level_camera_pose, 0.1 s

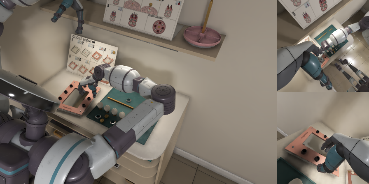R -318 951 933, -4 100 -1, -94 -4 33, 64, tips 21 16 153, 34 100 155, 10 100 155. L -325 430 882, -28 74 -61, -54 -65 -53, 119, tips 21 14 152, 30 -130 154, 6 -130 154. Base. Camera 1017, 2 70 71, 100 -3 0
R420738483496600499406496533064t500500500i500500500m500500500 L419607470472574439446435447119t500500500i500500500m500500500 B500500500

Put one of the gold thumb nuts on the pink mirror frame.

R420736483496600499406496533064
